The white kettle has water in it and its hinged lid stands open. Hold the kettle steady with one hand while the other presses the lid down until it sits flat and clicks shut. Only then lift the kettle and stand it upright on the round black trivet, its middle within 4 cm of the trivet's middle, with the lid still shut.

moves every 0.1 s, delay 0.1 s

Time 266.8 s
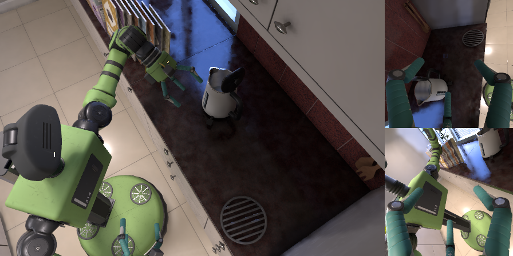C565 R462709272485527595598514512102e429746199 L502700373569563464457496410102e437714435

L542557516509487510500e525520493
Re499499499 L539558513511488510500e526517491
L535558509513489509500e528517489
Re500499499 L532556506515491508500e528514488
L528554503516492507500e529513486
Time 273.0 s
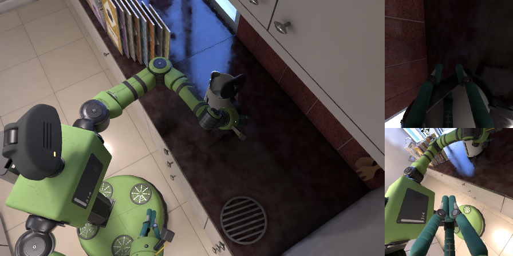C565 R472711280497544590600509499002e437739202 L551766381565568534477560423033e471729415

L488499445501512500500
R500500499 L487499444501512500500
R501501500499501500500 L486499445501512500500
R503501501498501499500 L485499445501513500500
R506502505496502499500 L484499446501513500500
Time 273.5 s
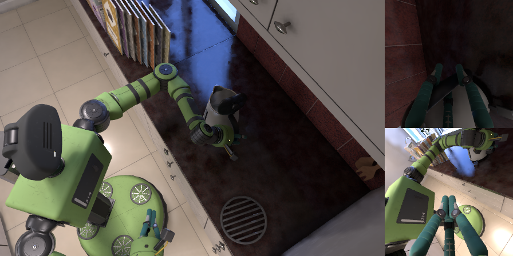C565 R472711280497545589600509499002e437739202 L547766359570568522464560428033e476731408

R511502508494504498500 L484499446501514500500
R517503513490506497500 L483499446501514500500e515501476
R523504516487508495500 L482499446501515500500e514500477
R528506521484510494500 L481499447501515500500
R533507523482511494500 L480499448501516499500
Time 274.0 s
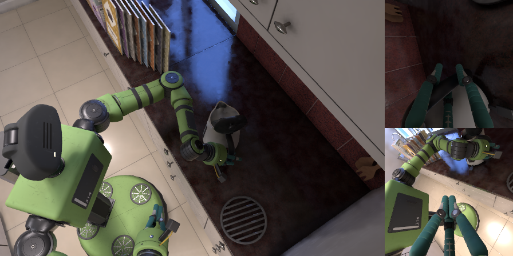C565 R478712285505556583600504491002e443732205 L540766337572569507450559437033e482732400

R535507526481512493500 L479499449501517499500
R536507526480513493500 L478499450501518499500
R537507527480513492500 L477499453501519499500
R537506526479513492500 L476499455501519499500
R536506526479513493500 L475499458501519499500
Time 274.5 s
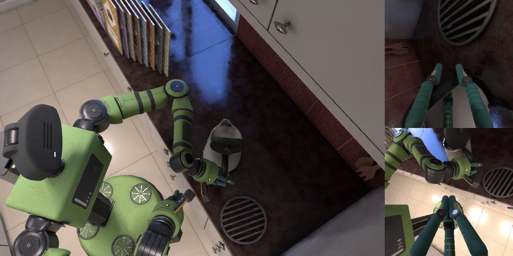C565 R493716296524575562596490475002e454718217 L531766316572568488435560453033e486734392

R535506525480513493500 L476499462501518499500
R533505524481512493500 L479499469501517499500
R530505521483511493500 L482499475501514499500
R525503518486509494500 L486499482501511499500e502497496
R519503514489507496500 L490499487501508499500e502495496
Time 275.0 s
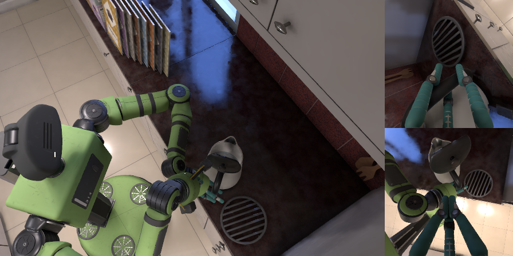C565 R507718307540586533589472465002e461705235 L523766302566569470425559471033e487734389

R513502509493505497500 L494499492e501498498
R508501505496503498500 Le501499498
hold
L499499498501500498500
hold
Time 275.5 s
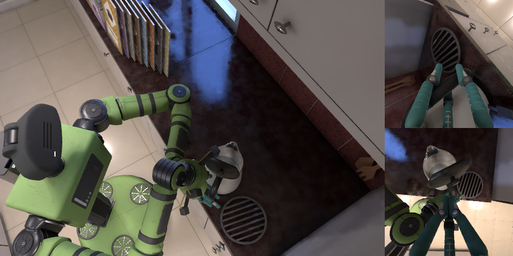C565 R512719311544587523586466462002e462702240 L521766300564569466423559475033e487733388

R499500499 L499499499
hold
hold
hold
hold
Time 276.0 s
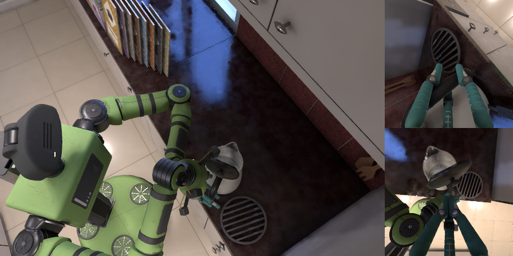C565 R512719310544586523586466462002e462702240 L521766299564569466423559476033e487733388

hold
hold
R500501502
R502502506
R506505514
